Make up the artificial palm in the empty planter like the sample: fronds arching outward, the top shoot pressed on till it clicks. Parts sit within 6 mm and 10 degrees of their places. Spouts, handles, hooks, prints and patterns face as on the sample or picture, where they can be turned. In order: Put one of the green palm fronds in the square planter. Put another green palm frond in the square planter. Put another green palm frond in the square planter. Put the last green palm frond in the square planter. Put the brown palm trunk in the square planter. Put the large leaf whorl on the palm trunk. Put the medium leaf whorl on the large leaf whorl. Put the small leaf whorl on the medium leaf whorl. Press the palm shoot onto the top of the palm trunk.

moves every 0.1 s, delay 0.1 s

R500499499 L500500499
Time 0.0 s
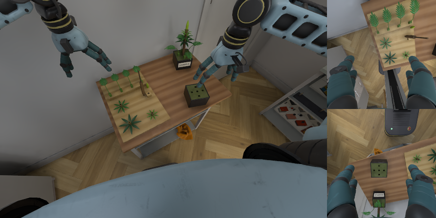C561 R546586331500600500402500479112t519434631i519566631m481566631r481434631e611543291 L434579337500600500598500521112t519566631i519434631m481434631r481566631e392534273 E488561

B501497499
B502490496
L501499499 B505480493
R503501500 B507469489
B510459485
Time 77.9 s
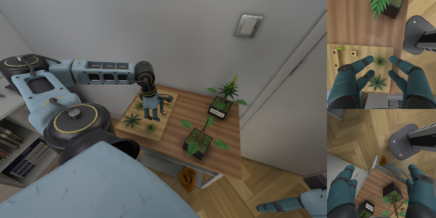C550 R576596252500600500402500481112t519434631i519566631m481566631r481434631e609546183 L485619344511599499472502404032t519524631i519476631m481476631r481524631e409550320 E549550

L426526531501496510500
L426527531502495511500e488494479
L428529530502495511500e491497484
L435533527502496510500
L445537522501497508500
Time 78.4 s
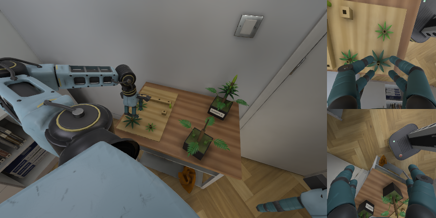C550 R576596252500600500402500481112t519434631i519566631m481566631r481434631e609546183 L458630357498600500478500403032t519524631i519476631m481476631r481524631e404547311 E549550

L463537514501498506500
L479533507
L491522502
L497512500
hold
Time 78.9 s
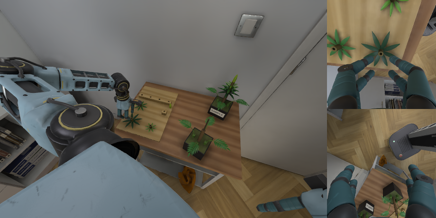C550 R576596252500600500402500481112t519434631i519566631m481566631r481434631e609546183 L449641360493600501479499402032t519524631i519476631m481476631r481524631e405547314 E549550

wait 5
L501499499
hold
hold
L500504499t500498500i500503500m500504499r500496499
L499510499500500499500t500491498i500513497m500514496r500486496
L499517500t500497500i500504499m500506499r500495499
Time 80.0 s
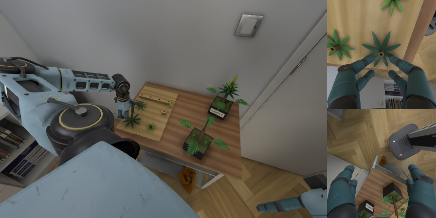C550 R576596252500600500402500481112t519434631i519566631m481566631r481434631e609546183 L449642361493600501479499402030t519523631i519477631m481478631r481523631e406548315 E549550

L499520500500500498500t500490497i500515495m500516495r500485495
L499518500t500502501i500496502m500495502r500505502
L500515499t500497501i500501502m500501502r500500502
L499510499i500499503m500499503r500501503
L500506499501500500500t500497501
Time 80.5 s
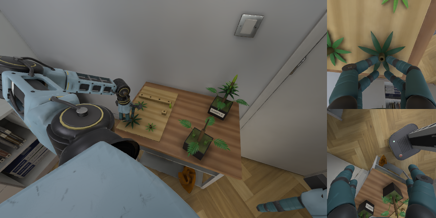C550 R576596252500600500402500481112t519434631i519566631m481566631r481434631e609546183 L449649361495600500479499402017t519517631i519484631m481485630r481516630e408549318 E549550

L500503499t500496500i500504500m500504500r500496500
Lt500495500i500505500m500505500r500495500
Lt500495500i500505500m500505500r500495500
Lt500501500i500500499m500505500r500496500
Li500500499m500505500r500495500
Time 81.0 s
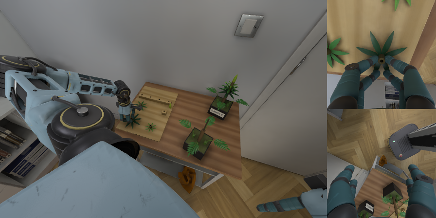C550 R576596252500600500402500481112t519434631i519566631m481566631r481434631e609546183 L449650361495600501479500402010t519513632i519487632m481491631r481510631e408549318 E549550

Lt500501499m500504500r500495500
hold
Lt500491497i500512496m500511495r500490495
Lt500484493i500523489m500522486r500479487
Lt500479489i500531482m500530479r500472480
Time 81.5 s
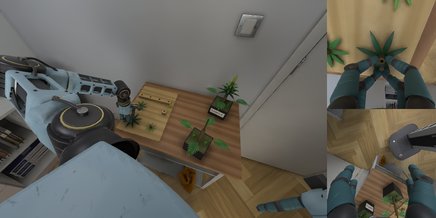C550 R576596252500600500402500481112t519434631i519566631m481566631r481434631e609546183 L449651361495600501479500402009t519513631i519487631m481494631r481506631e408549318 E549550

Lt500480490m500528480
hold
L500498499
L501490498
L504479497e494499491
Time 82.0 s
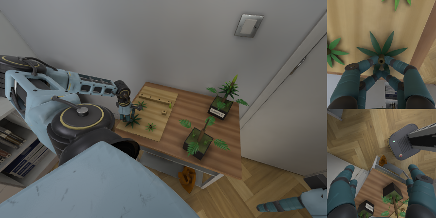C550 R576596252500600500402500481112t519434631i519566631m481566631r481434631e609546183 L449650361495600501479500402007t519511630i519488631m481496630r481505630e408549318 E549550

L517466491e493498489
L532455484500501500500e494498491
L547448477e497500496
L555443473
L560442471500501500500
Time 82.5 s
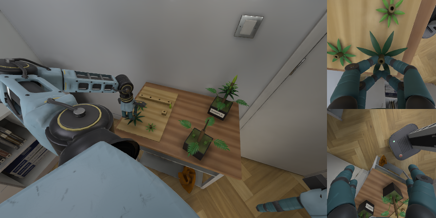C550 R576597252500600500402500481112t519434631i519566631m481566631r481434631e609547183 L459637357495600501479500402007t519511630i519488631m481496630r481505630e406549315 E549550

L561442470
L562443469500502500500
L563444468
L564444467499502500500
L564445467
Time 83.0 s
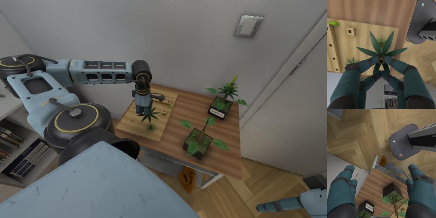C550 R576597252500600500402500481112t519434631i519566631m481566631r481434631e609546183 L482615345495600502477501403007t519511630i519488631m481496630r481505630e414550325 E549550

L565446467
L566447467499501500500
L567448466499502500500
L568451466e581490536
L567463466e582487527
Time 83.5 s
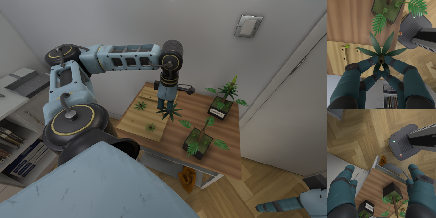C550 R576597252500600500402500481112t519434631i519566631m481566631r481434631e609546183 L507594333494600501475500403007t519511630i519488631m481496630r481505630e439550342 E549550

L564476467500501500500t500482492i500531481r500473482
L553491474
L540501481
L525505489
hold
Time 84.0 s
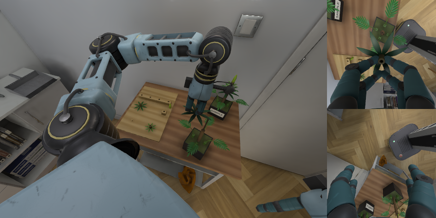C550 R575597252500600500402500481112t519434631i519566631m481566631r481434631e609546183 L528587323494600502474500403007t519512630i519488631m481496630r481505630e462547347 E549550

L505502497
hold
hold
L500500499500500499500
hold
hold
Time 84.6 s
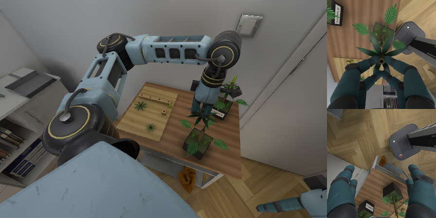C550 R575596252500600500402500481112t519434631i519566631m481566631r481434631e609546183 L531588322495600501474500403007t519512630i519488631m481496630r481505630e463547347 E549550

L507501497501501500500
L514502495501502500500
L519504494502502500500
L519506494
L513508496
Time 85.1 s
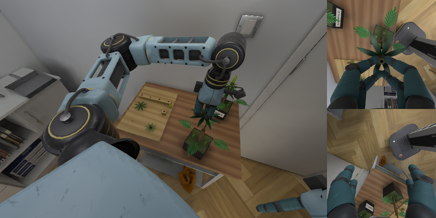C550 R575596252500600500402500481112t519434631i519566631m481566631r481434631e609546183 L535589321495600503473501404007t519512630i519488631m481496630r481505630e469547347 E549550

L506509497
L501507499
hold
hold
hold
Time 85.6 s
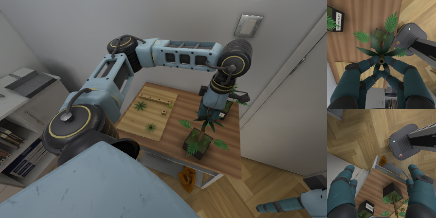C550 R575596252500600500402500481112t519434631i519566631m481566631r481434631e609546183 L538592321495600503473502404007t519512630i519488631m481496630r481505630e470548347 E549550

hold
hold
L499500499
hold
L498500499
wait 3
L499507499
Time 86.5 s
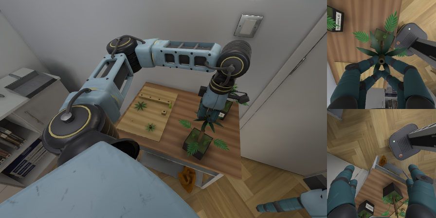C550 R575596252500600500402500481112t519434631i519566631m481566631r481434631e609546183 L537592321495600503473502404007t519512630i519488631m481496630r481505630e470548347 E549550

L499515499
L499525499
L499532500
L499536500501500500500
L499537499
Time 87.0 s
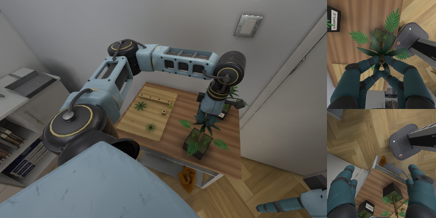C550 R575596252500600500402500481112t519434631i519566631m481566631r481434631e609546183 L537601321495600503473502404007t519512630i519488631m481496630r481505630e469552347 E549550

L499532499
L499525499
L499518499
L499513499
hold
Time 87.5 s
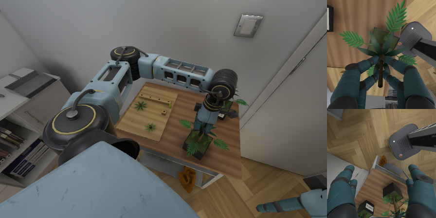C550 R575596252500600500402500481112t519434631i519566631m481566631r481434631e609546183 L537611321495600504473502404007t519512630i519488631m481496630r481505630e469556347 E549550

hold
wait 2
L499501500t500486494i500524487m500522486r500479487
L499500499t500495498i500509496m500508496r500493496
Lt500501500i500499500m500499500r500501500
L499498499t500503500i500497500m500497500r500503500
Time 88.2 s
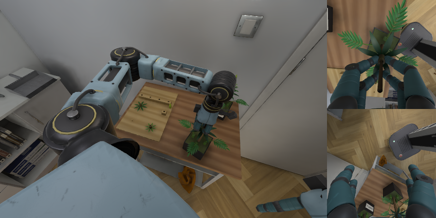C550 R575597252500600500402500481112t519434631i519566631m481566631r481434631e609546183 L537612321495600504473503404009t519513630i519487631m481495631r481507630e469556347 E549550

L497491500t500505500i500495500m500495500r500504500
L494482501t500515500i500486500m500482500r500516500
L481473506t500513500e482487501
L467471512t500503500i500496500m500490500r500510500e465486501
L453481526500497500500t500499500i500499500m500494500r500506500e446490497
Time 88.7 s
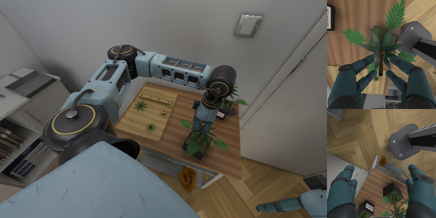C550 R575597252500600500402500481112t519434631i519566631m481566631r481434631e609546183 L533605322495600504473503404035t519526630i519475631m481479631r481521631e464554347 E549550

L444496538499495500500e433496492
L440510549499493500500
L438519553499493501500
L437523554500492501500
L437524554500492501500
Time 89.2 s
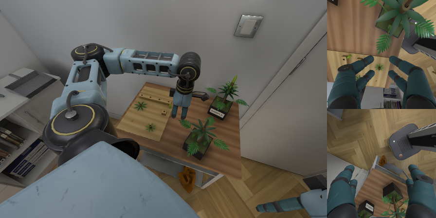C550 R576597252500600500402500481112t519434631i519566631m481566631r481434631e609546183 L512608340495600502480501402031t519524630i519476631m481476631r481524631e438553342 E549550

L437525554500492501500t500501501
L438526554500492501500
L438527553500492501500
L438527554500492501500
L438527554501492500500
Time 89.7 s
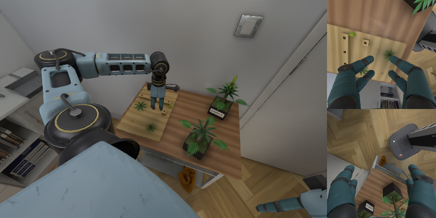C550 R576597252500600500402500481112t519434631i519566631m481566631r481434631e609546183 L488618361495600500491500400032t519525631i519476631m481476631r481524631e421552332 E549550

L438528554501492500500
L438529553501492500500e491501493
L440531552500493501500e498503499
L446535546500493501500e505505503
L455538539501494501500e510506508
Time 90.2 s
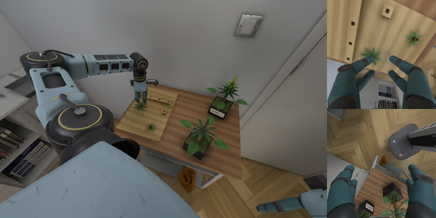C550 R576596252500600500402500481112t519434631i519566631m481566631r481434631e609546183 L466630382495600499501499400032t519525631i519476631m481476631r481524631e418551330 E549550

L470538526
L483533514
L493523504
hold
hold
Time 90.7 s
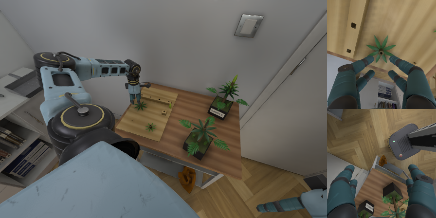C550 R576596252500600500402500481112t519434631i519566631m481566631r481434631e609546183 L458641388494600499505500400032t519525631i519476631m481476631r481524631e421553332 E549550

hold
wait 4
L501498499
L502498499
hold
L501499499
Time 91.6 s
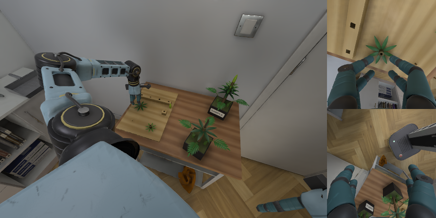C550 R576596252500600500402500481112t519434631i519566631m481566631r481434631e609546183 L458642388494600500505500400032t519525631i519476631m481476631r481524631e421554332 E549550

hold
hold
L499505499t500497499i500503499m500504499r500497499
L499510499500499499500t500490497i500513496m500514496r500487496
L498516499t500496499i500504499m500505499r500496499
L498519499t500490497i500515496m500515495r500486496
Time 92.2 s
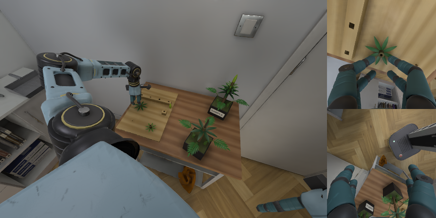C550 R576596252500600500402500481112t519434631i519566631m481566631r481434631e609546183 L458644389495600500505500400018t519518630i519483629m481484629r481517629e422554333 E549550

L499519499t500499500i500502500m500502500r500499500
L499516499t500499501i500500502m500500502r500500502
L500510499t500500502i500498503m500498503r500502503
L500506498i500495503
L500503499t500497501m500503501r500498501
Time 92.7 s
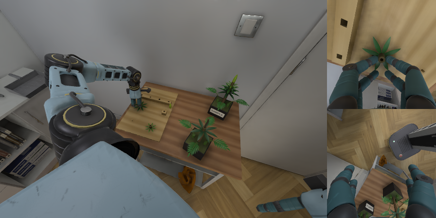C550 R576596252500600500402500481112t519434631i519566631m481566631r481434631e609546183 L458650389495600499506500400014t519516631i519485631m481486631r481515630e424556334 E549550

L500501499t500496501m500504501r500496501
Lt500496500i500498500m500504500
Lt500495500m500505500r500496500
Lt500499500m500505500r500495500
Lm500505500r500494500
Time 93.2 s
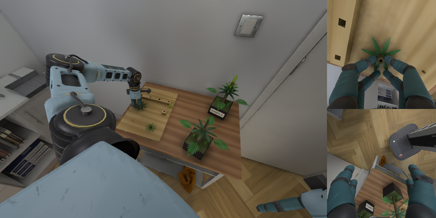C550 R576596252500600500402500481112t519434631i519566631m481566631r481434631e609546183 L458651389495600500505500400014t519512632i519482631m481492631r481510631e424556334 E549550

Lm500504500r500495500
Lt500497499i500502499m500501499r500499499
Lt500492497i500510497m500509496r500492496
Lt500485493i500521491m500519489r500482489
Lt500479489i500529485m500528481r500472482
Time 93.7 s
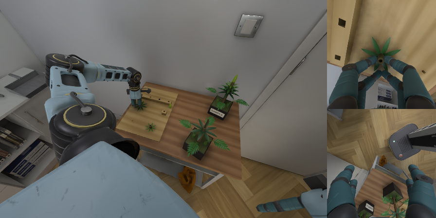C550 R576596252500600500402500481112t519434631i519566631m481566631r481434631e609546183 L458651389495600500505500400009t519510631i519485630m481495631r481507631e424556334 E549550

Lt500479488i500528484m500528480r500472481
L500497499t500480489m500527481
L500490499i500527485
L503481497
L513470487500502500500
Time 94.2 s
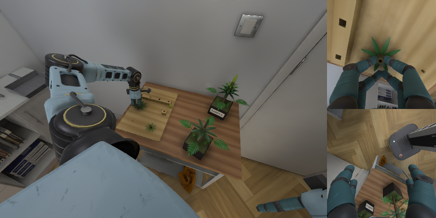C550 R576596252500600500402500481112t519434631i519566631m481566631r481434631e609546183 L458649388495600500505500400007t519509630i519486630m481496630r481506630e423555334 E549550

L525462476500503500500
L536456465500505500500
L543453458500506500500
L547452454500507500500
L550452452499507500500
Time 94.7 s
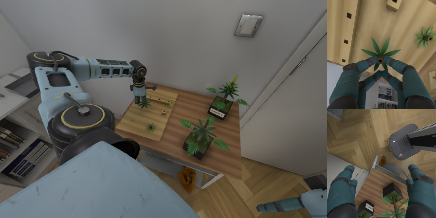C550 R576596252500600500402500481112t519434631i519566631m481566631r481434631e609546183 L471633377495600501499501400007t519509630i519486630m481496630r481506630e418552330 E549550

L550452451499507500500
L551453450499507500500
L551454450499507500500
L551454450499507500500
L551455450499507500500
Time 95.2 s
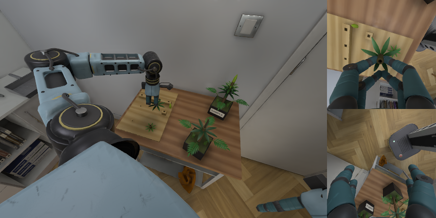C550 R576596252500600500402500481112t519434631i519566631m481566631r481434631e609546183 L490615358495600501490501400007t519509630i519486630m481496630r481506630e421551332 E549550

Re499500500 L551455450499507500500e535500524
Re499500500 L551455450499507500500e542497526
L551455450499507500500
L552456450500507500500
L552457449500507500500
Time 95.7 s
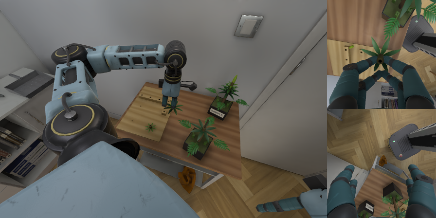C550 R576596252500600500402500481112t519434631i519566631m481566631r481434631e609546183 L510598340496600501481500402007t519509630i519486630m481496630r481506630e436551342 E549550

L551462450500506500500
L548469453499506500500
L541482464t500481490i500528484
L533494476
L521501487
